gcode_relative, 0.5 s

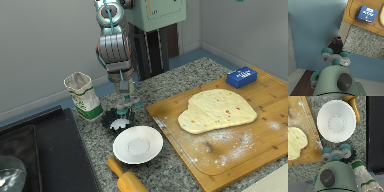R 665 -438 145, 5 0 -100, 0 -100 0, 40. L 459 189 272, 0 0 -100, 0 -100 0, 40. Camera 1179 -572 558, -76 28 -58, 43 89 -15

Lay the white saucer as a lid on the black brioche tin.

T1 G91 G1 X-2.5 Y0.5 Z1.6
